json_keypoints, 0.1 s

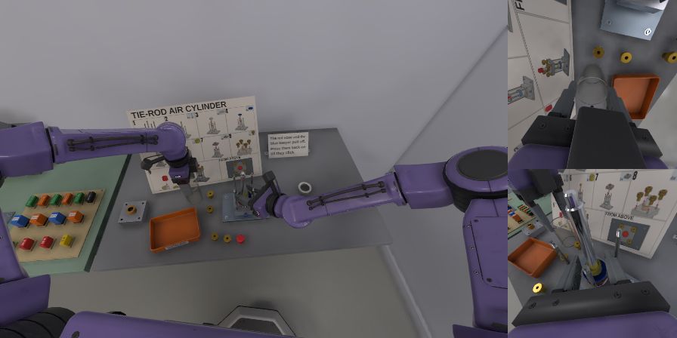R 488 76 98, 50 74 -45, 83 -56 0, 44. L 505 264 93, 0 0 -100, -98 -19 0, 57. Base. Head 6 51. Camera 125 8 681, 62 6 -78, 10 -99 0
{"right": {"points": [428.4, -12.9, 152.1, 461.5, 93.6, 97.5, 514.5, 58.0, 97.6]}, "left": {"points": [504.6, 264.6, 212.8, 467.0, 257.1, 92.7, 542.6, 271.8, 92.8]}, "base": [0.0, 0.0, 0.000], "head": [0.102, 0.899]}

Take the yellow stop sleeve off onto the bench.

{"right": {"points": [428.4, -12.9, 152.0, 478.1, 82.5, 97.5, 497.9, 69.2, 97.5]}, "left": {"points": [504.5, 264.7, 212.4, 471.9, 258.0, 92.3, 537.7, 270.8, 92.4]}, "base": [0.0, -0.1, 0.000]}
